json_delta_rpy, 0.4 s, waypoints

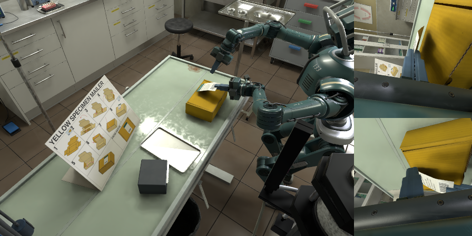R 596 40 151, 34 32 -88, -94 22 -28, 0. L 540 140 131, 97 -9 -21, -21 3 -98, 0. Base. Camera 368 1131 909, 26 -65 -72, -93 -37 0

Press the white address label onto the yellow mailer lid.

{"right": {"position": {"x": 0.4, "y": 33.5, "z": -8.2}, "rotation": {"roll": -0.5, "pitch": 1.4, "yaw": 0.5}}, "left": {"position": {"x": -4.9, "y": -0.5, "z": -23.6}}, "base": {"forward": 0.1, "left": 0.1, "turn_left": 0.0}}
